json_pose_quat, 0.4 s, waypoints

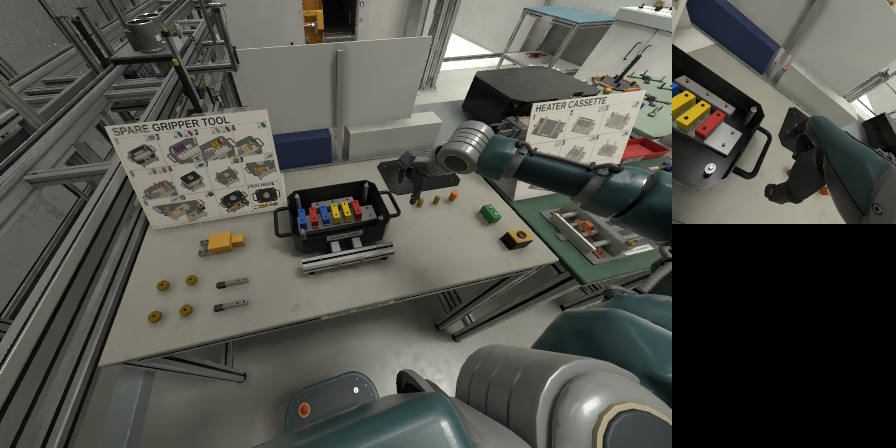R 506 -347 987, 1 3 -100, 100 -10 0, 47, tips 15 4 124, 15 89 125, 6 43 74, -10 40 66, -21 40 59. Base. Head -17 52. Camera 124 -27 1421, 59 -18 -79, -29 -96 0
{"arm": {"position": [0.506, -0.347, 0.987], "rotation": [0.009, -0.740, -0.672, -0.012], "gripper": 0.047, "thumb": [0.015, 0.004, 0.124], "index": [0.015, 0.089, 0.125], "middle": [0.006, 0.043, 0.074], "ring": [-0.010, 0.040, 0.066], "little": [-0.021, 0.040, 0.059]}, "base": [0.000, 0.000, 0.000], "head": [-0.295, 0.908]}

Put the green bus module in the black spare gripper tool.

{"arm": {"position": [0.465, -0.494, 0.985], "rotation": [0.004, -0.737, -0.676, -0.008], "gripper": 0.048, "ring": [-0.010, 0.041, 0.066]}}
